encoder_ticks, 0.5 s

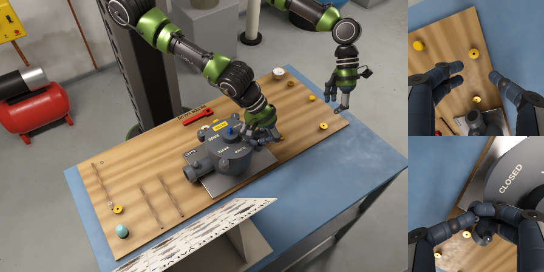R joints -26 31 45 8 -32 164, 653 60 140, 9 0 -100, -81 -59 -7, 0, tips 0 -9 129, 12 6 130, -12 9 130. L joints 18 28 52 33 -52 124, 664 360 146, 0 0 -100, 91 -41 0, 36, tips 0 27 146, 12 -26 146, -12 -25 146. Torso joints 839. Base. Camera 1060 -338 903, -54 28 -79, 52 86 -5
1753,2398,2564,2143,1681,3910,0,0,-9,129,12,6,130,-12,9,130,2251,2369,2636,2422,1451,3457,36,0,27,146,12,-26,146,-12,-25,146,839,0,0,2048

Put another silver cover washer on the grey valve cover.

1753,2398,2563,2144,1681,3910,15,0,-17,129,12,16,130,-12,16,130,2252,2370,2635,2422,1451,3457,36,0,27,145,12,-26,146,-12,-26,147,839,0,0,2048
